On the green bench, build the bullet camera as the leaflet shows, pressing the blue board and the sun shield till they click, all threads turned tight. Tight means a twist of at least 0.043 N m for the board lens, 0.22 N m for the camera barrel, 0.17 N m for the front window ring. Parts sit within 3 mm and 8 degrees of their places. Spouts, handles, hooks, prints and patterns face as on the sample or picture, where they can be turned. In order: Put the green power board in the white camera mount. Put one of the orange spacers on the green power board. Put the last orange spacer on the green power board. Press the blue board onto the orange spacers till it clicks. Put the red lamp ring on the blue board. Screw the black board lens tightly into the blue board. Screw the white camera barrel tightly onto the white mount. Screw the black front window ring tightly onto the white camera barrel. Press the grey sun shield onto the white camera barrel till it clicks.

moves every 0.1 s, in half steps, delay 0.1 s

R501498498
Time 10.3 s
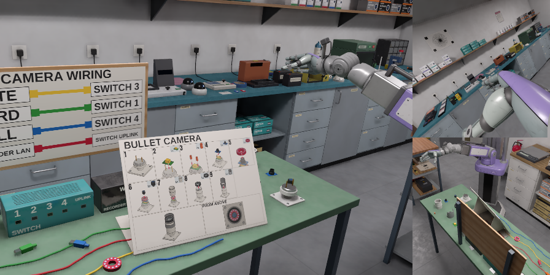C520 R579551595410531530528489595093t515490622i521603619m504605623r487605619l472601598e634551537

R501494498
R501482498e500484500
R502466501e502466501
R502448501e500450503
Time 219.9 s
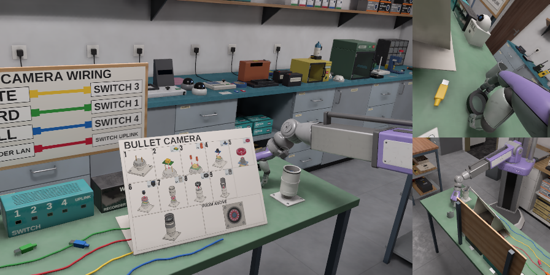C520 R552646541500600500404500528048t515514622i524576623m506577623r492530574l483531565e594591517

Rr500499496l501499496
R501496498r500499496l501500496
R501482498r500499496l500500497
R506466502500498500500r500499496l500500498
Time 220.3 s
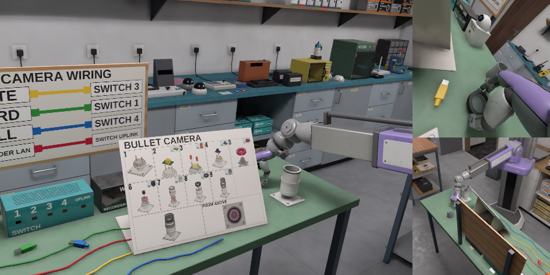C520 R552646541500600500404500528048t515513622i524576623m506577623r492529569l484531559e594591517

R525448511500484500500r500500496l500500498
R548436520500468500500
R573432531499452502500
R586434534500444503500t500517497r500500497
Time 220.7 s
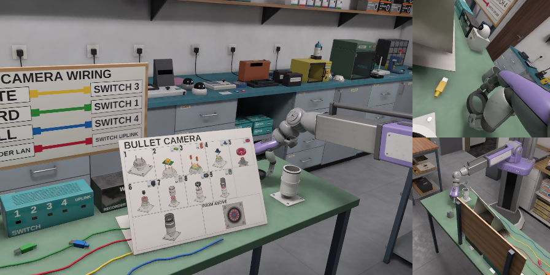C520 R558636543500600501401500515048t515513622i524576623m506577623r492529566l483531557e598584520

R593440532500438503500
R591440525502434501500
R583444510501432498500
R572448493500432497500
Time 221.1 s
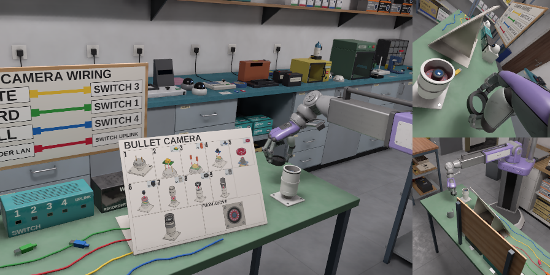C520 R575625549498600501404498474048t514513622i524576623m506577623r492528564l483531556e611575535

R554456467500432497500
R537462445498432499500
R513472417498434499500
R495482401498438496500
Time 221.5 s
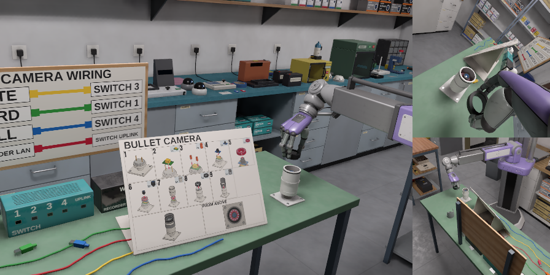C520 R584617542498600501424499435048t514513622i524576623m506577623r492528564l483531556e614567540

R481494402498450496500
R479502417498462496500
R483508443498476499500
R489510464498486499500
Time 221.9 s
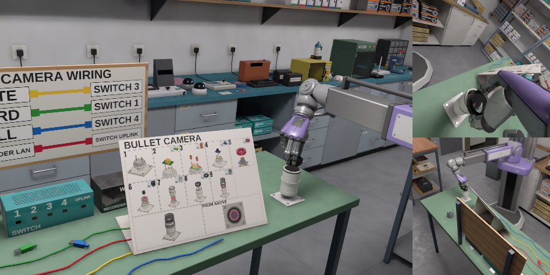C520 R581616525500600501448501415048t514513622i524576623m506577623r492528564l483531556e606565530

hold
R500502494
hold
hold
hold
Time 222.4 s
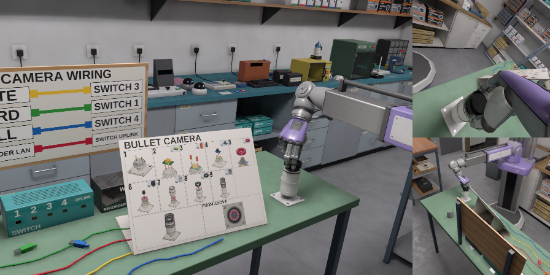C520 R580617522500600500451500413048t514513622i524576623m506577623r492528564l483531556e603567526

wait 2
R501500498505500504500
R504500498509500508500
R504502498512500510500
R504502498512500510500
R503504497
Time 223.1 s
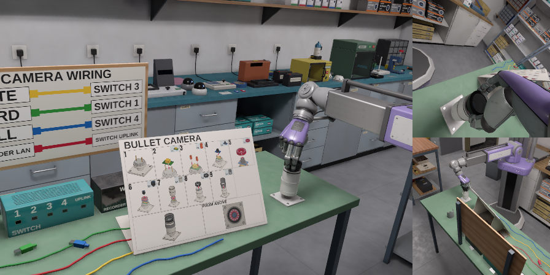C520 R580618522496600505451502413048t514513622i524576623m506577623r492528564l483531556e605567524

R503502497505500504500t502518497i498491499m501490498
R503502497
R503500497
R503500497
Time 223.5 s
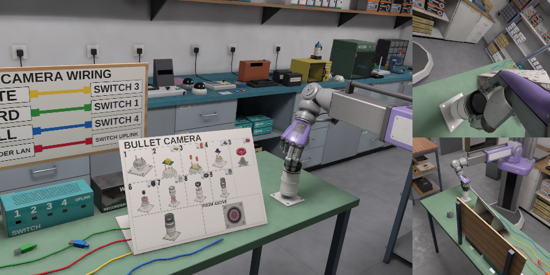C520 R580619522493599509451504413048t515513622i523576623m507577624r492528564l483531556e607567522

R503500497498500499500
R501500498494500495500
R499500502491500492500
R497502503488500490500
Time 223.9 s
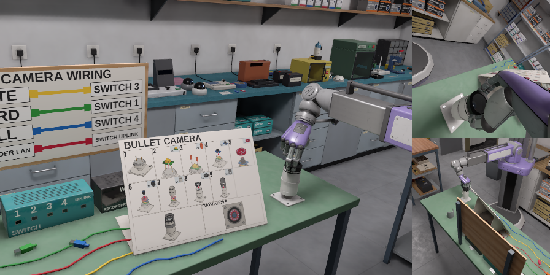C520 R581619522494600507451504413048t514513622i523576623m507577624r492528564l483531556e606567522

R497502503489500491500
R499502502492500494500
hold
hold
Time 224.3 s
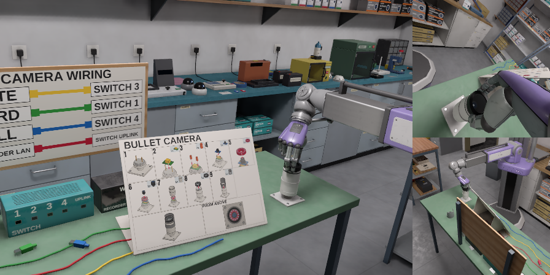C520 R580620522500600500451500413048t515513622i523576623m507577624r492528564l483531556e603569526

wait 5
R500502500
hold
hold
R500502500500520500500
R500502500500546500500
R500502500500582500500
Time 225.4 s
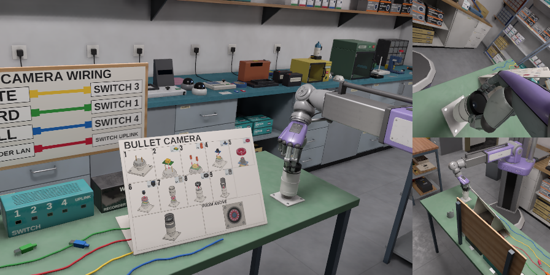C520 R580620522500600500449500414048t515513622i523576623m507577624r492528564l483531556e603569526

R500502500500608500500
R500502500500624500500
R499502502502626501500
R500502503502628501500
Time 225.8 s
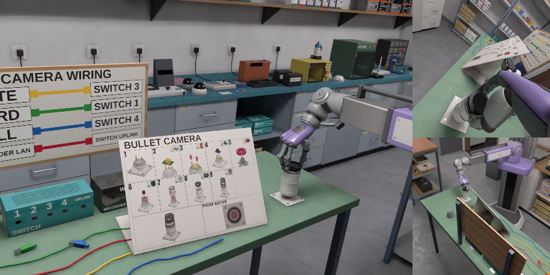C520 R580620522501600499408501461048t515513622i523576623m507577624r492528564l483531556e615569515

R502502501502630501500
R502502501502628501500
R502502501503628500500
R503502503503624500500
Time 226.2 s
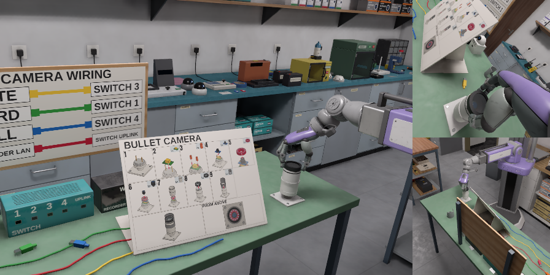C520 R580620523500600499410501543048t515513622i523576623m507577624r492528564l483531556e619569493

R503502503503624500500
R504502501501626498500
R504502501501628498500
R504502501501628498500
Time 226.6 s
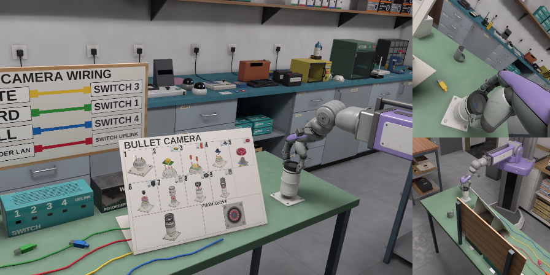C520 R580620523500600499469501595048t515514622i523576623m507577624r492528564l483531556e608569480

R504500501501628498500
R504500501501630498500
R503500500500630497500
R504500498500628497500
